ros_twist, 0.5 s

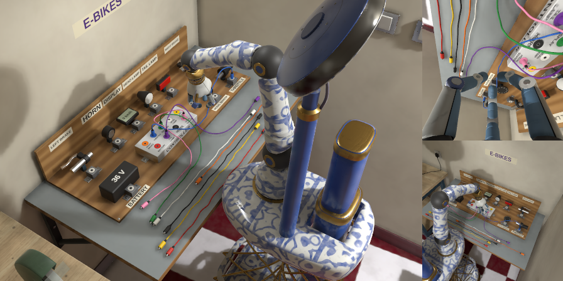R 432 -117 173, 1 -28 -96, 99 -10 4, 21, tips 0 -18 147, 16 9 147, -16 9 147. Base. Camera -337 1016 1387, 38 -58 -72, -84 -54 -1

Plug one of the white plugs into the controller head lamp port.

twist: {linear: {x: -0.069, y: -0.116, z: -0.015}, angular: {x: -0.01, y: 0.35, z: 1.16}}
gripper: {position: 0.021}
thumb: {thumb_x: 0.000, thumb_y: 0.000, thumb_z: 0.000}
index: {index_x: 0.000, index_y: 0.000, index_z: 0.000}
middle: {middle_x: 0.000, middle_y: 0.000, middle_z: 0.000}
cmd_vel: {linear: {x: 0.000, y: 0.000}, angular: {z: 0.000}}
